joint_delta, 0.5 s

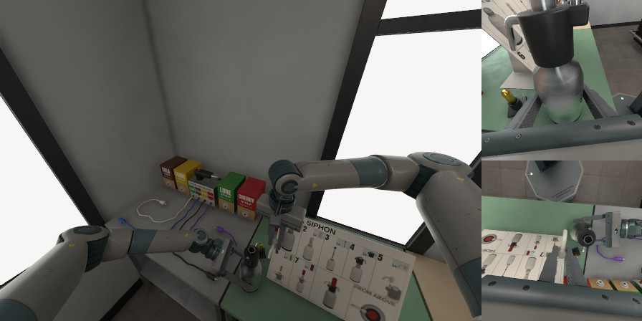R joints 93 36 -92 127 -89 89 -55, 469 -132 287, 0 -1 -100, 56 83 -1, 18. L joints 65 27 -107 87 -36 34 -97, 488 -65 58, -27 -83 -50, -95 31 0, 85. Torso joints 823. Base. Camera 148 -4 775, 87 -4 -49, -5 -100 0

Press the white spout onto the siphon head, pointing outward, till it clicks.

R469373481456461479549482 L500500499502499497500490 B500500500
